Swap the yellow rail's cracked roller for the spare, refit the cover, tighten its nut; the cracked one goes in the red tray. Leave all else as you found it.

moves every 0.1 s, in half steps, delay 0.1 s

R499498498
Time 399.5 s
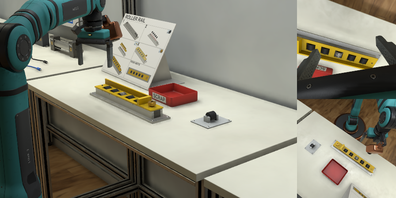C518 R451606687500600500409500541110

E510509
E534531
E563557
E582574
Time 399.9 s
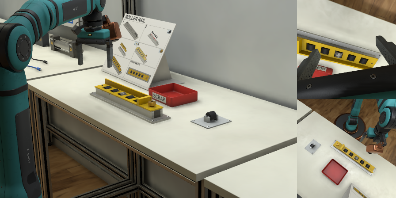C518 R451606687500600500409500541110

E578571
E554549
hold
hold
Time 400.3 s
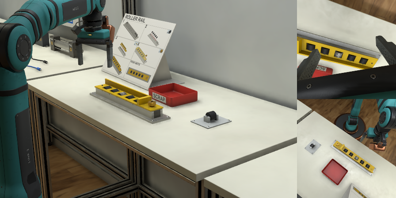C518 R451606687500600500409500541110

hold
hold
hold
hold
R510502493500516500460
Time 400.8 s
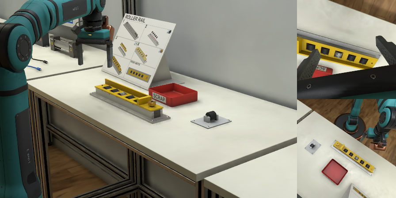C518 R451606687500600500409500541110

R521508488500538500460
R543516478500572500460
R559524471500602500468
R572528464500624500500
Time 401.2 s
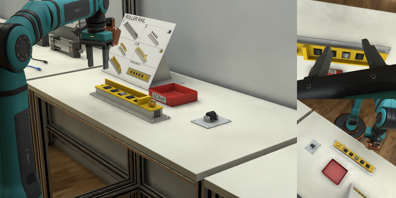C518 R455608685500600500421500561049

R578532461500634500500
R579534459501638498500
R580534459501638498500
R579534459499640498500
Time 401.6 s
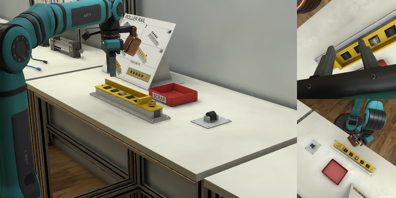C518 R468613679499600500484499599046

R581534461498640500500
R580534461498640500500
R581534459499638498500
R581534460499638498500
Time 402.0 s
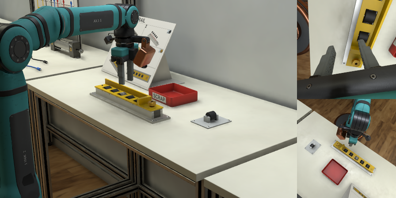C518 R481619673499600500559500581046

R580532461499638499500
R579534462500638500500
R576532464498632499500
R562526469498610499500
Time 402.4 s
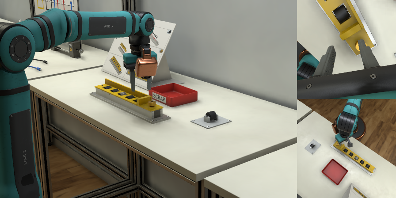C518 R494625667500600501599500517046

R546518475498582500500
R525510484500548498500
R511504492
hold
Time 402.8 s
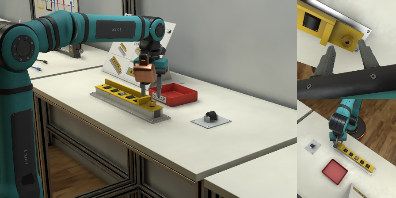C518 R501628664499600500596500474046

hold
R499496498500500500500
hold
R498504499
R497518499
R497532499
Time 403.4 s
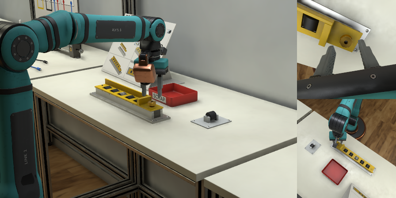C518 R502628663500600500596500471046

R497542499
R498542499
R498534499
R498520499
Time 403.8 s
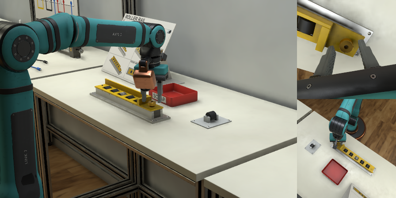C518 R502635663500600500596500471046

hold
hold
hold
R499498498500500500460
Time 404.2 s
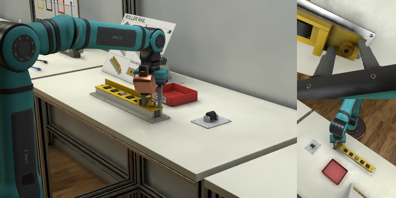C518 R502638663500600500596500471046

R499498498500500500460
R499498498500500500463
hold
hold
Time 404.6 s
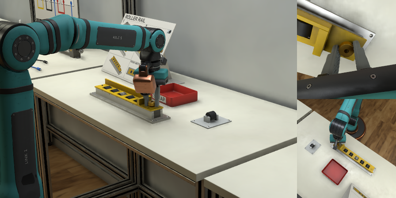C518 R502638663500600500596500471027

hold
R499496498500454500500
R499496498500408500500
R499496498500368500500
R498496498500356500500
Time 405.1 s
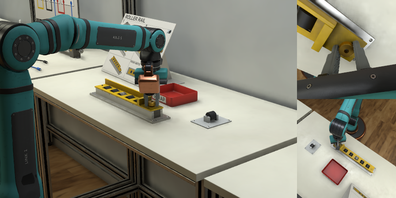C518 R502638663500600500599500490027

R498496500500352500500
R498496499500352500500
R498496499500352500500
R498496499500352500500
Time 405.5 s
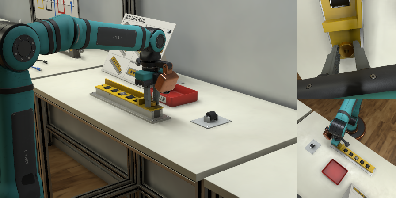C518 R502637663500600500568500573027

R499496498500352500500
R499496498500352500500
R498496499500350500500
R498496498500350500500
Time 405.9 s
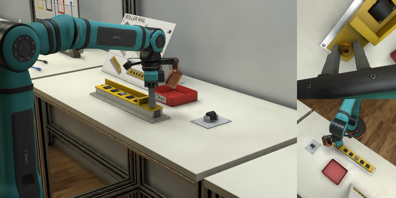C518 R502637664500600500502500600027

R498496498500350500500
R499496497500352500500
R498496499500352500500
R499496499500352500500
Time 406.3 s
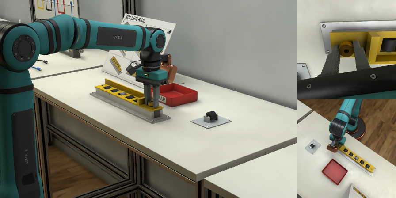C518 R502637664500600500420500560027

R499496498500352500500
R499496498500352500500
R498496498500352500500
R498496498500350500500
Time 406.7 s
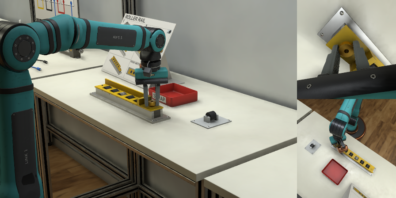C518 R502637664500600500400500492027

R499496498500350500500
R499496497500350500500
R498496499500352500500
R499496498500352500500
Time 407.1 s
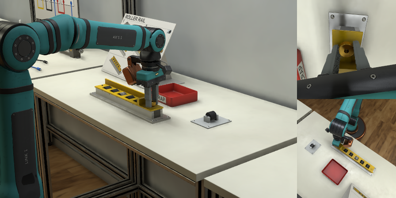C518 R502637664500600500440500420027

R499496498500352500500
R500496498500358500500
R500496498500398500500
R500496498500442500500
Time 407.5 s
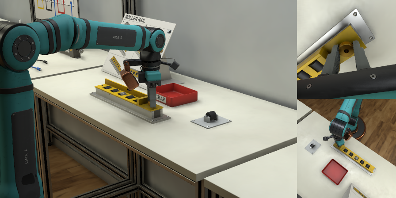C518 R502637663500600500527500404027

hold
hold
hold
hold
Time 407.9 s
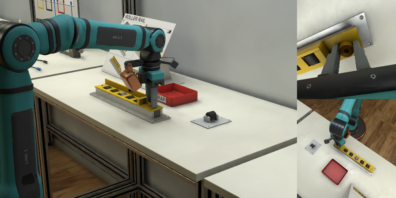C518 R502637663500600500542500409027

R498498499500548500513
R498498499500594500500
R498498499500632500500
R499498498500646500500
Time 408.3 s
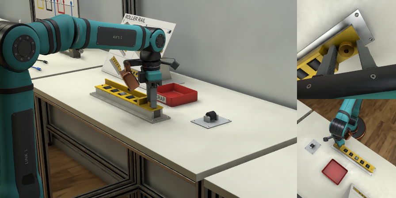C518 R502637663500600500514500401040

R498498498500648500500
R500496498500648500500
R499498498502648499500
R499498498502648499500
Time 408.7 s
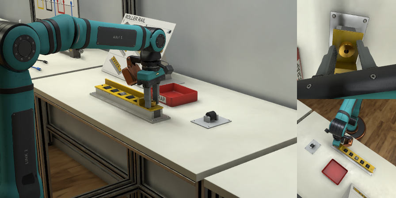C518 R502637663500600500437499423040

R499498499501650499500
R498496499500650500500
R498498499500650500500
R498498500500648500500
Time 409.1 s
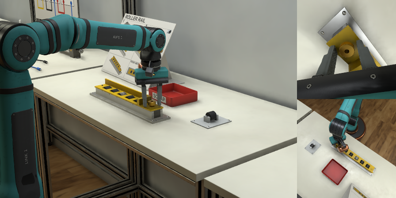C518 R502637663500600500400500496040

R498498498500648500500
R498498499500648500500
R497498499500648500500
R497498500500648500500
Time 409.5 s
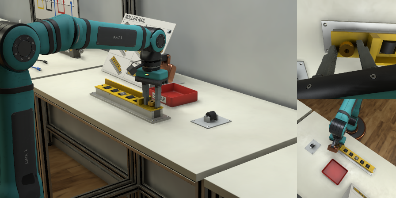C518 R502637663500600500430500571040

R498496499500648500500
R498496499498648499500
R499496498498648499500
R498498498500648500500
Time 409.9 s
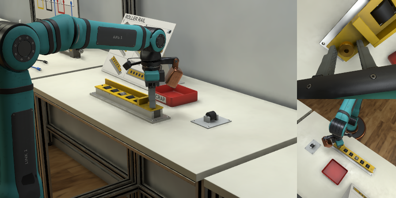C518 R502637663500600500505500600040

R498498498500650500500
R497498499500650500500
R500498500500650500500
R500498500500648500500
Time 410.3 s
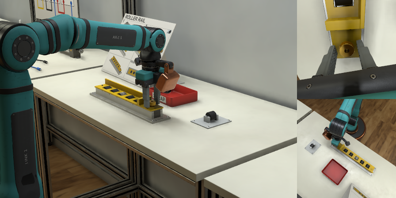C518 R502637663500600500578500562040

R498498499500648500500
R498498499500640500500
R498498498500602500500
hold
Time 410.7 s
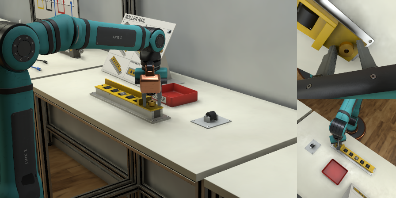C518 R502637663500600500599500486040

R498498498500522500500
hold
hold
hold
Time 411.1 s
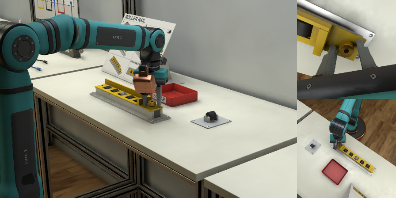C518 R502637663500600500595500470040

hold
hold
hold
R497494499
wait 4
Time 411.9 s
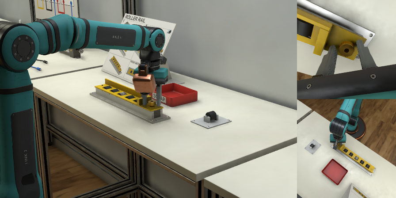C518 R502637663500600500596500470040

R499498498500500500460
hold
hold
hold
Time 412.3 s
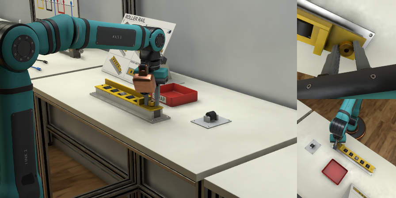C518 R502637663500600500596500470027

R497498499500474500500
R497498499500430500500
R498498499500388500500
R498498498500364500500
R498498498500356500500
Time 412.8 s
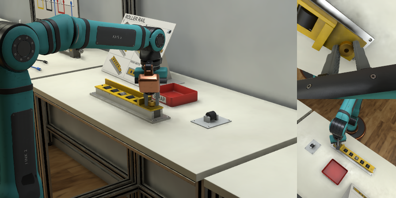C518 R502637663500600500600500491027

R496498497500352500500
R496498498500352500500
R497498498500350500500
R497498497500352500500
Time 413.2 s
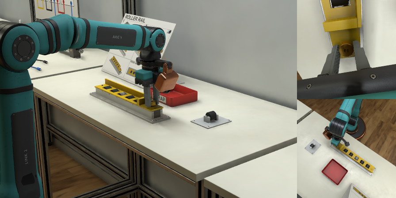C518 R502637663500600500568500573027

R496498498500352500500
R497498497500352500500
R498498496500350500500
R496498498500350500500
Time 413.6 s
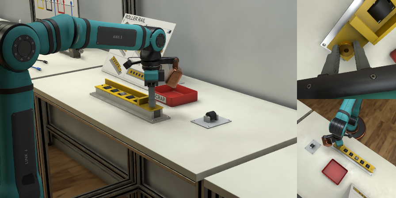C518 R502637664500600500492500600027

R497498497500350500500
R496498498500352500500
R497498497500352500500
R498498497500352500500
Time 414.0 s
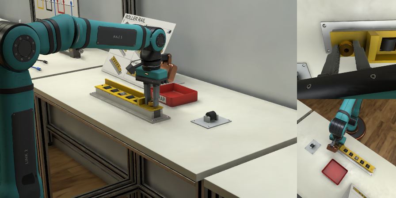C518 R502637664499600500427500568027

R496498497500352500500
R497498497500352500500
R498498496502352500500
R496498497502350500500
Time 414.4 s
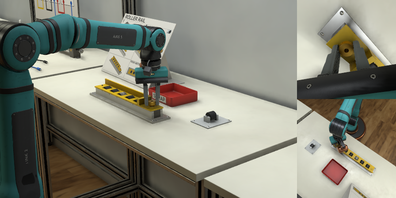C518 R502637664500600500402500482027

R497498497500350500500
R498498496500350500500
R497498497500352500500
R498498497500352500500
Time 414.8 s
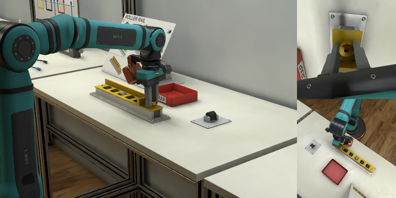C518 R502637664500600500439500420027

R499498496500352500500
R498498496500376500500
R498498498500420500500
hold
